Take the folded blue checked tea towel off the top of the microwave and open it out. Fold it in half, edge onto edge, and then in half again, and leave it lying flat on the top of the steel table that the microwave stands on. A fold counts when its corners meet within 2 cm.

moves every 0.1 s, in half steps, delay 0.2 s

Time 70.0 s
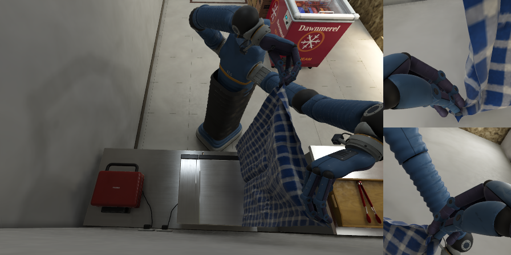C561 R572609353508540409599485502000t513537644i525538641m507549645r490541638e509646502 L568609258486558420598522499000t512465644i522461641m507451644r490458638e629666379

hold
hold
hold
R501494508
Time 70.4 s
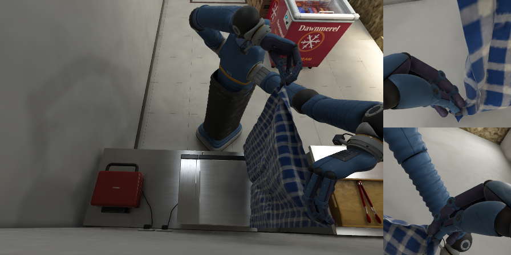C561 R572609353508540409599485502000t513537644i525538641m507549645r490541638e509646501 L569608257486558420598522499000t512465644i522461641m507451644r490458638e629666379

R501496508
R499496508
hold
hold
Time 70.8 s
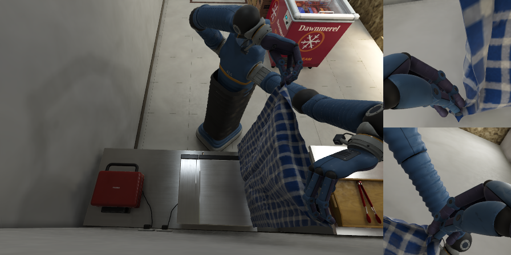C561 R573609353508540409599485502000t513537644i525538641m507549645r490541638e509646502 L569608258486558420598522499000t512465644i522461641m507451644r490458638e629666379

hold
hold
hold
hold
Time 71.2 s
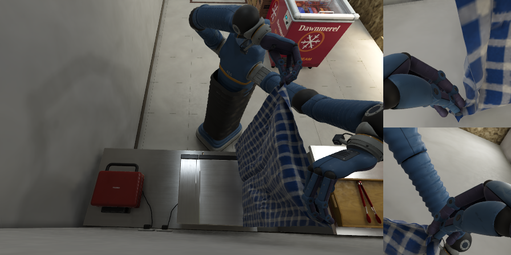C561 R572608353508540409599485502000t513537644i525538641m507549645r490541638e509646502 L569608258486558420598522499000t512465644i522461641m507451644r490458638e629666379

hold
hold
hold
hold
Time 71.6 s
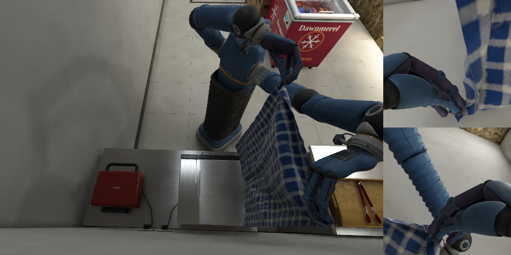C561 R572608353508540409599485502000t513537644i525538641m507549645r490541638e509646502 L569608258486558420598522499000t512465644i522461641m507451644r490458638e629666379

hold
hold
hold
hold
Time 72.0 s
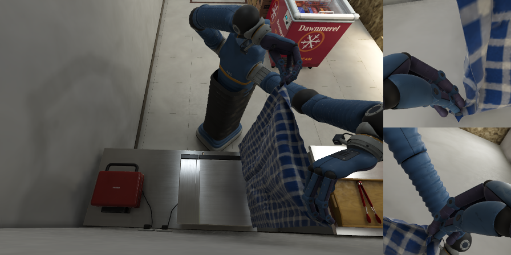C561 R572608353508540409599485502000t513537644i525538641m507549645r490541638e509646502 L569608258486558420598522499000t512465644i522461641m507451644r490458638e629666379

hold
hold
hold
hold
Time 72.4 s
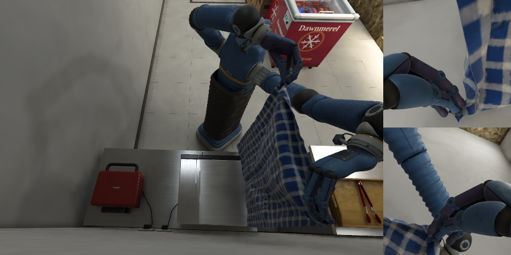C561 R572608353508540409599485502000t513537644i525538641m507549645r490541638e509646502 L569608258486558420598522499000t512465644i522461641m507451644r490458638e629666379

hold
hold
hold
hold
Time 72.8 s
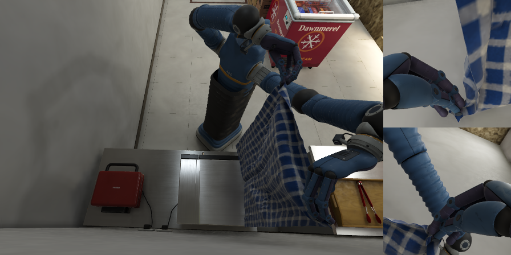C561 R572608353508540409599485502000t513537644i525538641m507549645r490541638e509646502 L569608258486558420598522499000t512465644i522461641m507451644r490458638e629666379

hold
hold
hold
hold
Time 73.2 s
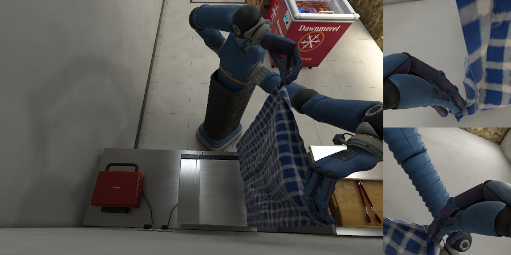C561 R572608353508540409599485502000t513537644i525538641m507549645r490541638e509646502 L569608258486558420598522499000t512465644i522461641m507451644r490458638e629666379

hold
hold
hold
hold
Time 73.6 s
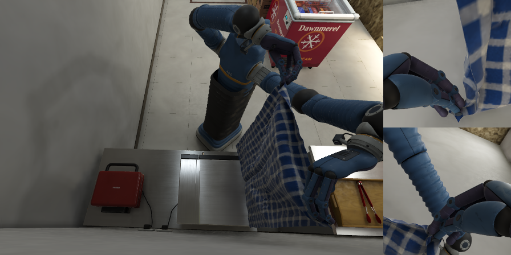C561 R572608353508540409599485502000t513537644i525538641m507549645r490541638e509646502 L569608258486558420598522499000t512465644i522461641m507451644r490458638e629666379

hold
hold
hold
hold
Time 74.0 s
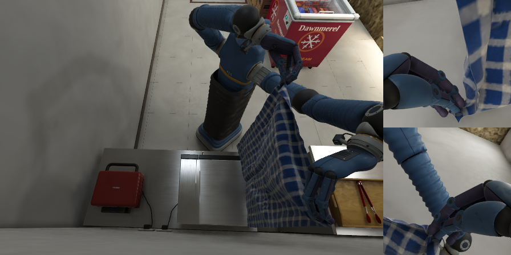C561 R572608353508540409599485502000t513537644i525538641m507549645r490541638e509646502 L569608258486558420598522499000t512465644i522461641m507451644r490458638e629666379

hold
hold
R473508506506500501500 L473508508502500500500
R442520506512500502500 L443522508504502497500
R420530505516498502500 L420532507506504497500
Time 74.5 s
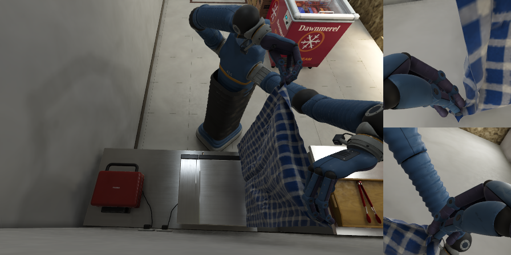C561 R572609353508540409599485502000t513537644i525538641m507549645r490541638e509646502 L569608258486558420598522499000t512465644i522461641m507451644r490458638e629666379

R414536506519496504500 L416536507506504499500
R420538505521496505500 L418540507508502499500
R426540506523498505500 L428544508508502499500
R434544507521498503500 L433548509508504499500
